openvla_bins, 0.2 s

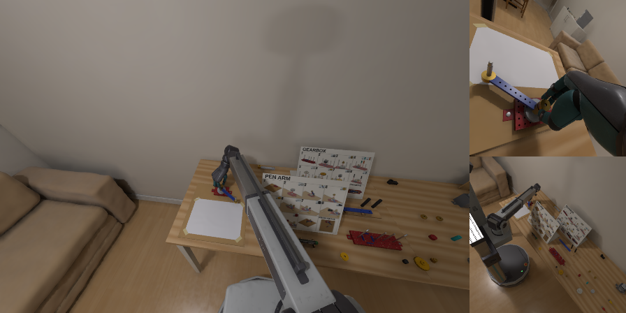R -86 180 978, 0 73 69, -70 48 -52, 17, tips 16 30 121, 24 63 123, 6 62 123, -8 29 70, -17 30 60. Base. Camera 872, 0 -73 -68

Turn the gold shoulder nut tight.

128 128 128 128 145 144 6 128 128 128 128 128 128 128 128 128 128 127 126 128 128 128 128 128 128
